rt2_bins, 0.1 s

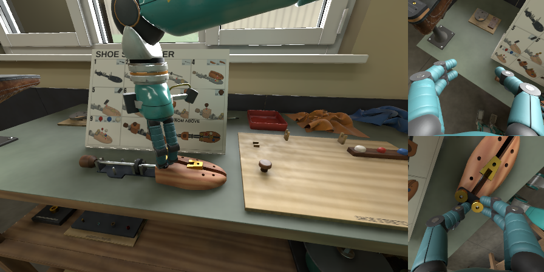R 479 42 65, -1 -1 -100, -91 -41 1, 17, tips 0 -18 145, 12 15 147, -12 17 146. L 507 349 259, 60 16 -79, 26 -97 0, 69, tips 0 44 145, 12 -43 147, -12 -43 147. Base. Head -7 28. Camera 197 -11 253, 88 -11 -46, -12 -99 0

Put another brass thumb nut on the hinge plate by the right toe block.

0 128 128 130 128 129 128 220 128 128 128 128 128 128 128 128 128 128 128 128 128 128 128 114 128 128 128 128 128 128 128 128 128 128 128 128 128 128
